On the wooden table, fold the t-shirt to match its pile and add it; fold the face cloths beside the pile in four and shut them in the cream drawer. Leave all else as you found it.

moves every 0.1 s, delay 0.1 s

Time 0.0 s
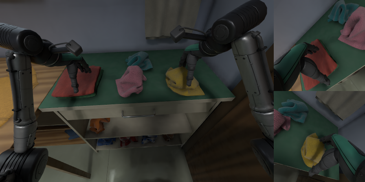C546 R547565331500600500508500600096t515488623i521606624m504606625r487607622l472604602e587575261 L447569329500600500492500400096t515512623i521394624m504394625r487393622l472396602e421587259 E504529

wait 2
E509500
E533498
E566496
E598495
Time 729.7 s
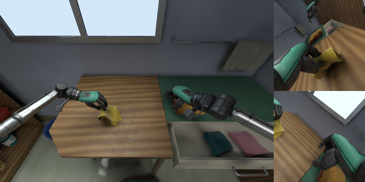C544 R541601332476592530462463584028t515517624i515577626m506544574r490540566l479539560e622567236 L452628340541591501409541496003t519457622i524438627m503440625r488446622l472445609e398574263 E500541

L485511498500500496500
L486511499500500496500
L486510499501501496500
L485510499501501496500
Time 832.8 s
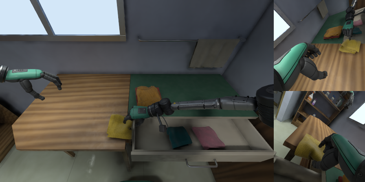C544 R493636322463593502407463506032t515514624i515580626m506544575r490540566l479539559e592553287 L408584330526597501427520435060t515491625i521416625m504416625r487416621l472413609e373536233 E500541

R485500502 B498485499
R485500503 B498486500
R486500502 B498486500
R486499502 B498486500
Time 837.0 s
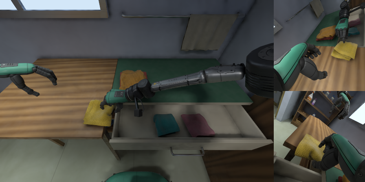C549 R469613318462593502408462506032t515514624i515580626m506544575r490540566l479539559e577536293 L408581322526597500427520435060t515491625i521416625m504416625r487416621l472413609e374526226 E500541

hold
hold
hold
hold
R501502499500500503500t500499500 L500500500
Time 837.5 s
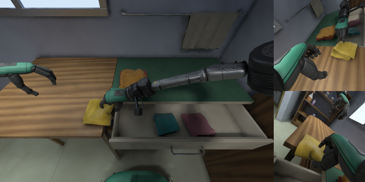C549 R469612318462593502408462506032t515514624i515580626m506544575r490540566l479539559e577535293 L408580322526597501427520435060t515491625i521416625m504416625r487416621l472413609e374526226 E500541

R502502499500500507500i500501500
R503504499501501511500
R503505500501501513500t500498500i500502500
R503506500501501513500
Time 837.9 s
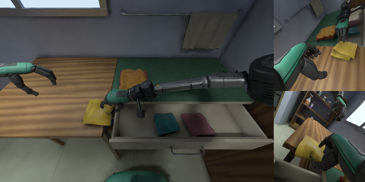C549 R469613317454589503411454506033t515514624i515580626m506544575r490540566l479539559e582544291 L408581322526597500427520435060t515491625i521416625m504416625r487416621l472413609e374526226 E500541

R503506501501501513500t500498500
R502507500501501514500
R502508500501501514500i500501500
R501509500501501514500
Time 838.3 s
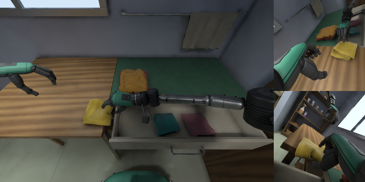C549 R470615317438578504422438506035t515512624i515582626m506544575r490540566l479539559e588562282 L408580322526597500427520435060t515491625i521416625m504416625r487416621l472413609e374526226 E500541

R500509501501501514500
R499510500501500514500
R498511501501500513500t500502500i500498500
R497512501501501511500t500505500i500496500m500500499r500500499
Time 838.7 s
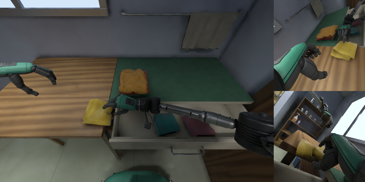C549 R469619318423564506436423505036t515512624i515582626m506544575r490540566l479539559e586577273 L408580322526597500427520435060t515491625i521416625m504416625r487416621l472413609e374526226 E500541

R496511501501501509500t501513499i501488499m500500497r500500497l500500498
R496509500501500506500t500504500i500497500m500500499r500500499l500500501
R497506500t500505499i500494499l500500501
R498503500t499498500i499501500m500500502r500500502l500500501
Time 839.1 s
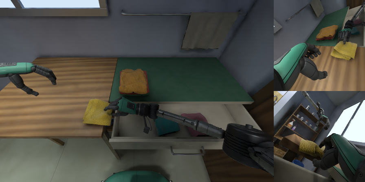C549 R468623318416553507447415504023t516521624i515574625m506544573r490540565l479539559e580584269 L408581322526597500427520435060t515491625i521416625m504416625r487416621l472413609e374526226 E500541

Rm500500501r500500501
hold
Ri500501500
hold
R497500501
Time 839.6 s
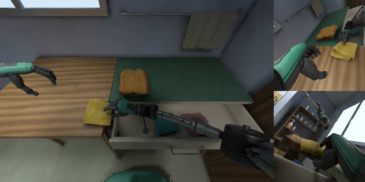C549 R467624318415553507447415504026t515519624i515576625m506544574r490540566l479539560e579585269 L408581322526597500427520435060t515491625i521416625m504416625r487416621l472413609e374526226 E500541

R494499501
R493499500t501505500i501495500m500500499r500500499l500500499
R493499500t500501500i500498500m500500501r499500500l501500500
R495499500t500505500i500494500m500500501r499500500
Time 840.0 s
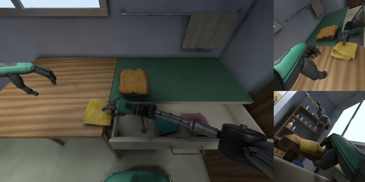C549 R465624318415553507447415504023t515521624i515574625m506544574r490540566l479539559e577585270 L408581322526597500427520435060t515491625i521416625m504416625r487416621l472413609e374526226 E500541

R497499500t501514497i501486497m500500498r500501498l500501498
R498498500t500502500i500497500m500501500r501500500l500500501
Rt501511498i502488497m500500499r500500499l500500499
R499498500t502521494i503478493m500500497r500500498l500500498
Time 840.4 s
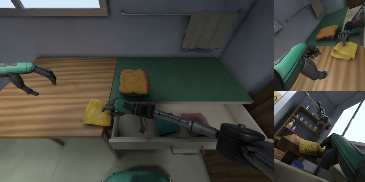C549 R463623318415553507447415504013t515528623i516567625m506544573r490540565l479539559e576585270 L408581322526597500427520435060t515491625i521416625m504416625r487416621l472413609e374526226 E500541

R500497499t503531488i505468487r500500497l501500497
R500497499t502527489i504473488m500500497r500500497l501501497
R500497499t502521492i504478491m500500497r500500497l501501498
R500497500t502516495i503483494m500500497r500500497l500500498
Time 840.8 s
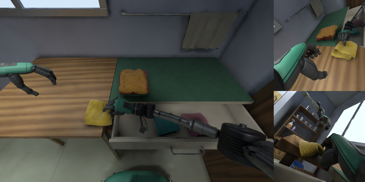C549 R463622318416553507447415504000t516536622i516559623m506544569r490540562l479540556e577585270 L408581322526597500427520435060t515491625i521416625m504416625r487416621l472413609e373526226 E500541

R500497500t501511497i502487496m500500497r500501497l500500498
R501497500t501507498i502490497
R502497500t500507498i501490497m500501500r500501500
Rt501509498i502489497m500500501l500500501
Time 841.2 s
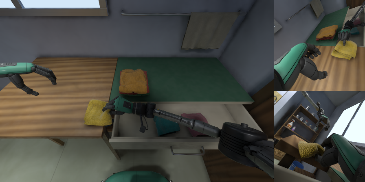C549 R464621318416553507447415504002t516535623i516560624m506544566r490541559l479540554e578584270 L408581322526597500427520435060t515491625i521416625m504416625r487416621l472413609e374526226 E500541

R500498500t501510497i502487496
Rt501512496i502486495
Rt501513496i502485495
Rt501514495i502484494
Rt501515495i503483494
Rt501517494i503482493l500500499
Rt502518494i504481493
Rt502519493i504480492m500501499r499501499
